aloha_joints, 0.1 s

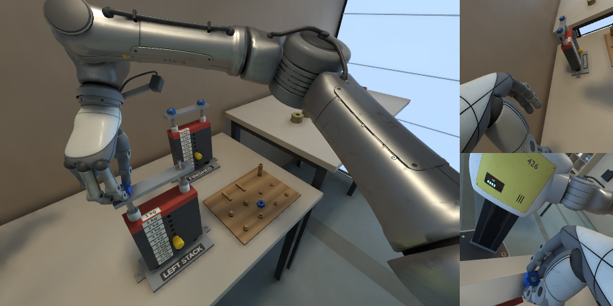R joints 106 23 -65 89 143 -89 -75, 431 135 304, 1 0 -100, -98 21 -1, 20, tips 15 29 134, 26 65 136, 6 65 135, -11 43 67. L joints 100 106 -76 119 110 -64 13, 536 418 372, -1 -1 -100, -91 42 0, 62, tips 12 -12 134, 26 -90 135, 7 -90 135, -11 -43 71. Torso joints 618. Base. Head -11 36. Camera 141 -13 572, 79 -16 -59, -19 -98 0
[1.738, 1.850, -1.324, 2.080, 1.911, -1.126, 0.220, 0.60, 0.012, -0.012, 0.134, 0.026, -0.090, 0.135, 0.007, -0.090, 0.135, -0.011, -0.043, 0.071, 1.858, 0.407, -1.142, 1.560, 2.494, -1.552, -1.311, 0.19, 0.015, 0.029, 0.134, 0.026, 0.065, 0.136, 0.006, 0.065, 0.135, -0.011, 0.043, 0.067, 0.618, 0.000, 0.000, 0.000, -0.191, 0.625]

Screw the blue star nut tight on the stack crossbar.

[1.739, 1.851, -1.323, 2.081, 1.911, -1.128, 0.220, 0.59, 0.012, -0.012, 0.134, 0.026, -0.090, 0.135, 0.007, -0.091, 0.135, -0.011, -0.043, 0.071, 1.894, 0.559, -1.232, 1.746, 2.462, -1.196, -0.953, 0.04, 0.017, 0.051, 0.127, 0.024, 0.054, 0.132, 0.006, 0.056, 0.131, -0.011, 0.043, 0.064, 0.617, 0.000, 0.000, 0.000, -0.191, 0.625]
